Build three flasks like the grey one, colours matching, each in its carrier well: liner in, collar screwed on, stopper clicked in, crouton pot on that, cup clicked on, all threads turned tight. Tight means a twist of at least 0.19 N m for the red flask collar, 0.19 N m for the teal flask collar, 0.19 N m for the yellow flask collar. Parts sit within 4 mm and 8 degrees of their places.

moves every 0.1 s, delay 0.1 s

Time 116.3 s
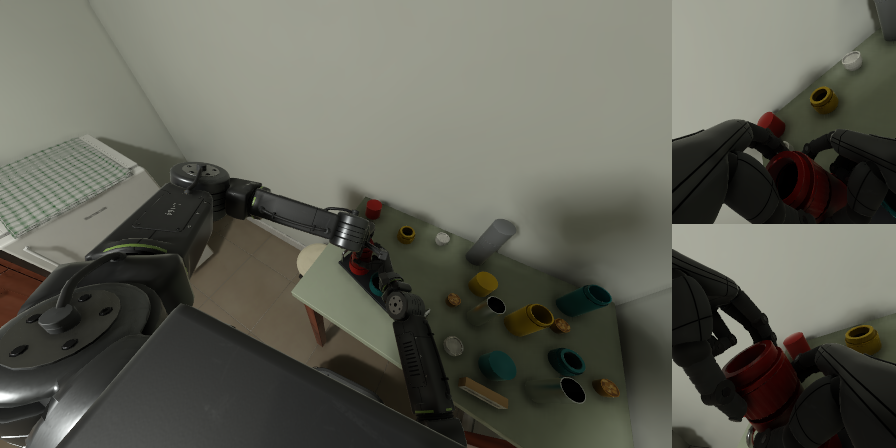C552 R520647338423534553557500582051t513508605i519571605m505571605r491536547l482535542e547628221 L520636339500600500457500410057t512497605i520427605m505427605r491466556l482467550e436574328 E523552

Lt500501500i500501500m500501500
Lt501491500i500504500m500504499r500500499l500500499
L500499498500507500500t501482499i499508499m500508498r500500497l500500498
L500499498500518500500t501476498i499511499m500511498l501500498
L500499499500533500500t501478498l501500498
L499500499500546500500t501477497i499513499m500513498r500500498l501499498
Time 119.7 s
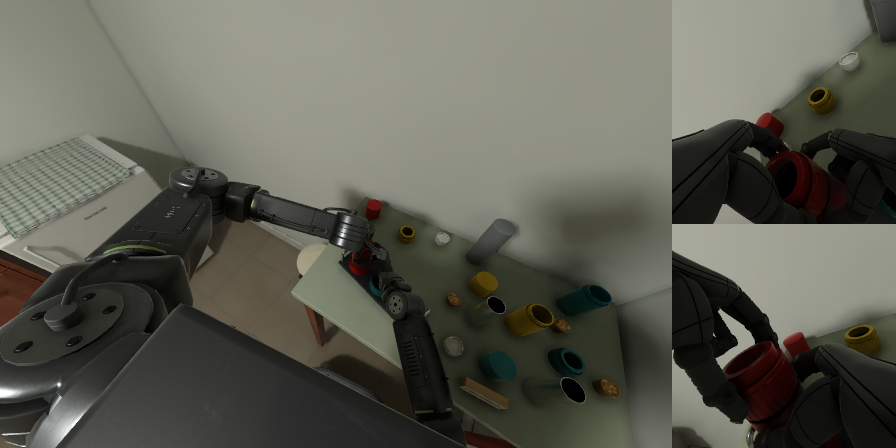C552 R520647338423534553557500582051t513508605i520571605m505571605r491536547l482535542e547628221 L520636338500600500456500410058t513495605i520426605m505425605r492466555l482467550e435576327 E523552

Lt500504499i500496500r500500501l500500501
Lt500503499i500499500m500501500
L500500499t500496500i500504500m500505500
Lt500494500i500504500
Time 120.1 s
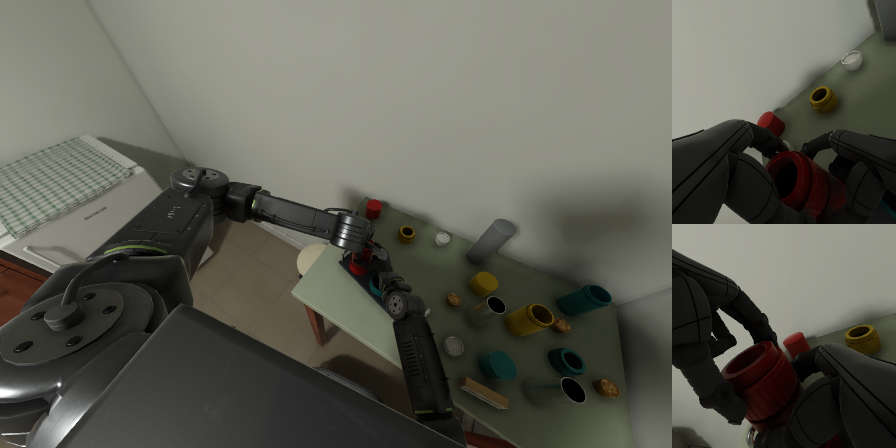C552 R520647338423535553557500582051t513508605i520571605m505571605r491536547l482535542e547628221 L520636338500600500457500410062t512499604i520423606m505424605r492466555l482467550e436576327 E523552

Lt500494500i500504500m500505500
Lt500499500i500504500m501500500
Lt500499500i500499500
L500499499t500489500i500503500m500505499r500500499l500500499
L500499499500507500500t501480499i499507500m500510499r500500497l500500498
L500499499500517500500t501475497i499511499m499512498l501500498
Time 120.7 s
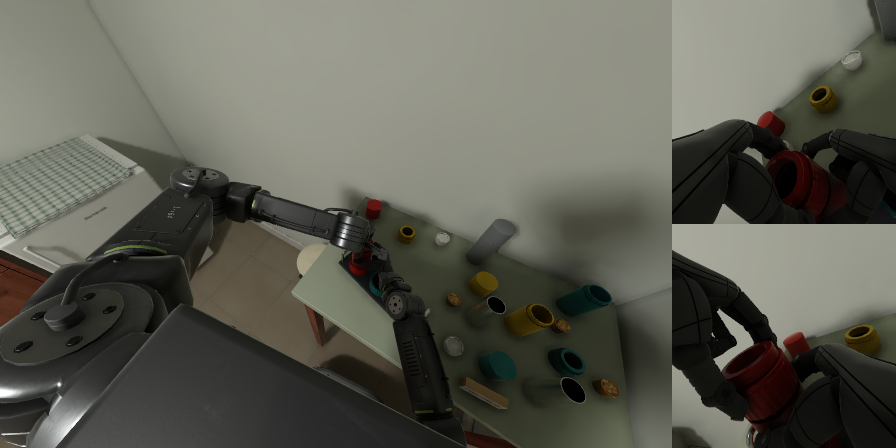C552 R520647338423535553557500582051t513508605i520571605m505571605r491536547l482535542e547628221 L520636338500600500457500410056t513496604i520427606m506427606r492466555l482467550e436576327 E523552

L500500499500531500500l501500498
L500500500500545500500i499512499m500513497r500500498l501500498
L500500499500555500500r500500498e481471502
Rt503531493i498484498 L500500499500560500500r500500498l500500498
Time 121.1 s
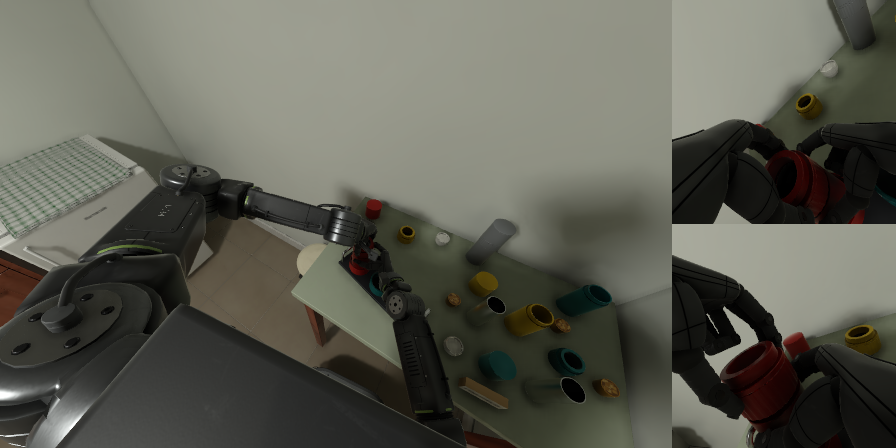C552 R520647338423534554557500582051t513508605i520571605m505571605r491536547l482535542e547628221 L520636338499600500436500423052t513493605i520428605m504429605r492466552l483467547e431573326 E523552

L500500499499561500500
L500500500499558499500t500476496r500500498l500500498
L500499501500553499500
L501499502500546498500
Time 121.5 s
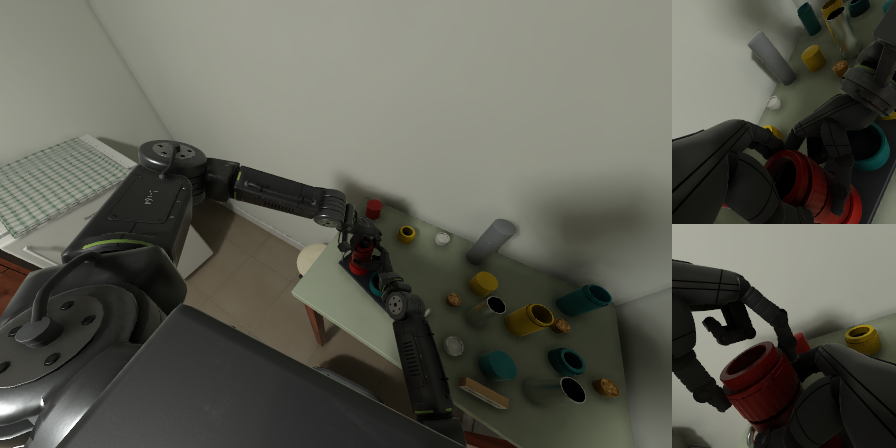C552 R520647338423535554557500582051t513507604i519570605m505571605r491536547l482535542e547628221 L520636338498600499403498476052t512493605i520428605m505428605r492466550l482467545e430562329 E523552

L501499501501538498500t501485499i500508500m500509499
L501499500500526498500t500496500i500502500m500502500
Lt499501500i500499500m500499500r500500501l500500501
Lt498501500i499499500m500498500
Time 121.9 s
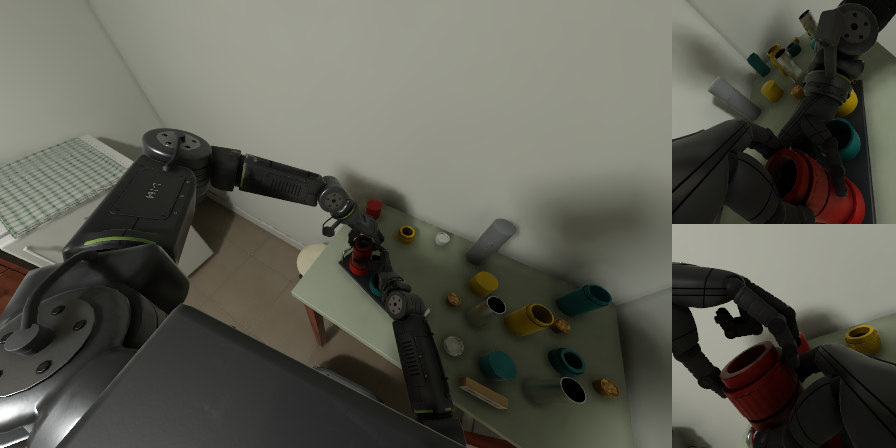C552 R520647338423534554557500582051t514507604i519571605m505571605r491536547l482535542e547628221 L520636339500600500402499518053t514493605i520427605m505428605r492467549l482467545e433560330 E523552

L501499498500503500500t498502500i499498500m500498500
Lt499502500i500498500m500498500
L501499499500498500500t500506500i500494500m500494500r500500501l500500501
L500500499500488501500t500505500i500496500m500495500r500500502
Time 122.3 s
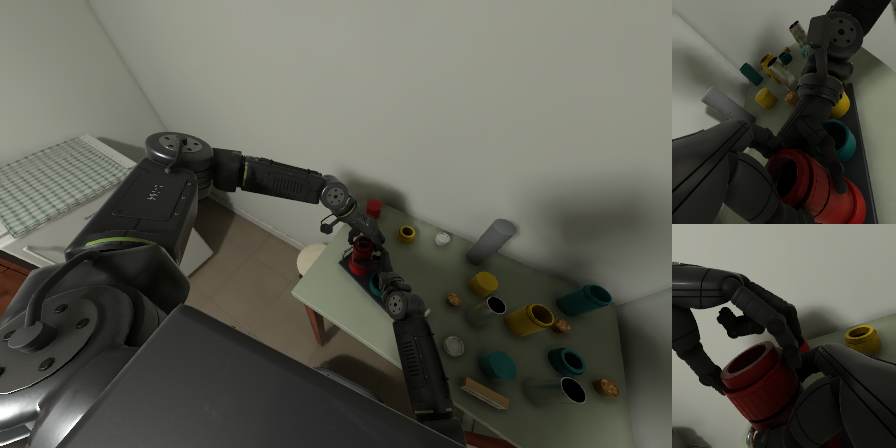C552 R520647338423535554557500582051t514508604i519571605m505571605r491536547l482535542e547628221 L520636339500600500403500524058t512496605i520425605m505426605r492467550l482467545e433561329 E523552

L500500499500476501500l501501502
L500500498500465501500m501499500r500500502l501501502e493492499
L501499497500457500500
L501499496500450499500r500500502l500500501
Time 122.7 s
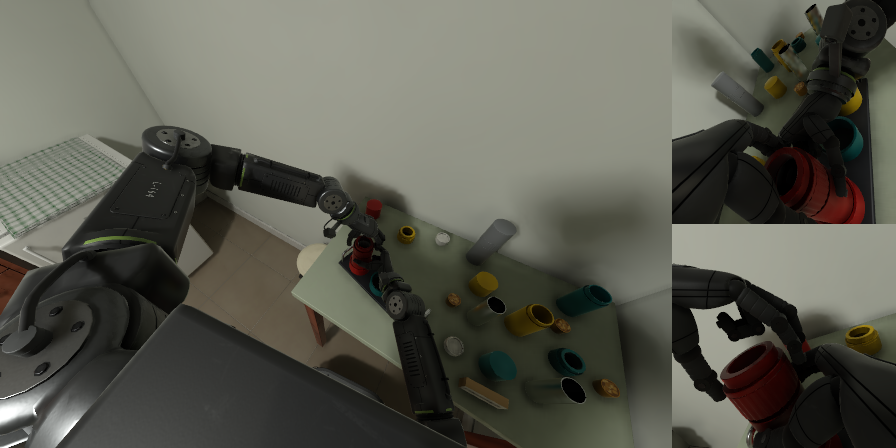C552 R520647338423535554557500582051t514508604i519571605m505571605r491536547l482535542e547628221 L520636339499600500400499506067t512501605i520421605m505421605r492467552l483468547e433558330 E523552

L501498498501443499500l500500501
L502497500502438498500
L502496502503436498500t500499500i500501500m500501500r499499502l500499502
Rt501531493i500484498 L502496502503441498500t500498500
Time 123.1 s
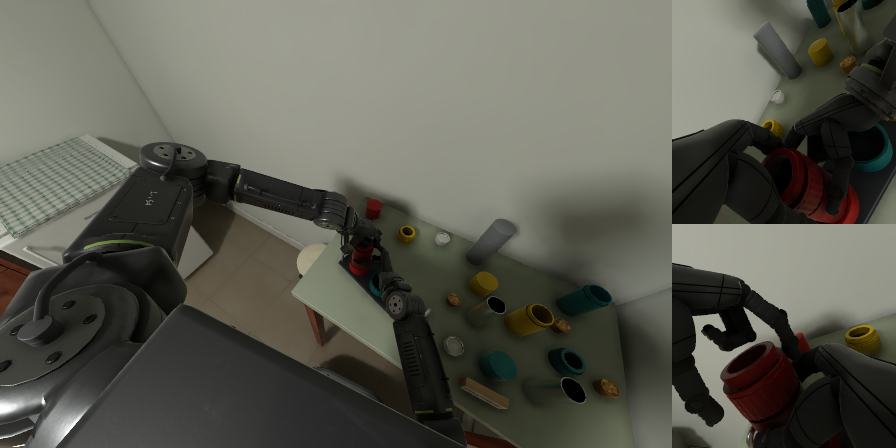C552 R520647338423535553557500582051t513508604i519571605m505571605r491536547l482535542e547628221 L519637338497600498411497454067t512501605i520421605m506421605r492467554l482468549e429566328 E523552

L502497500502449498500t501491501i500505501m500505500r500499500l500499500
L501498499502464499500t500498500i500502500m500502500r500500501l500500501
L501499499501478499500t500493500i500504500m500504500r500500499l500500499
Lt500502499i500499499m500499500r500501500
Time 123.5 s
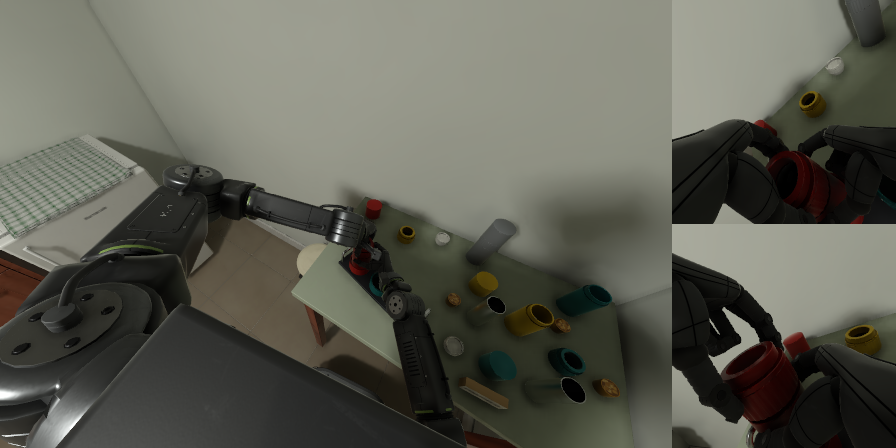C552 R520647338423535553557500582051t513508604i520571605m505571605r491536547l482535542e547628221 L520636339500600500449500414059t512496605i520424606m506424605r492466555l482467550e434575327 E523552

Li500499500l501500500
Lt501503500r500500501l500500501
hold
L500500498t500498500i500501500m500501500
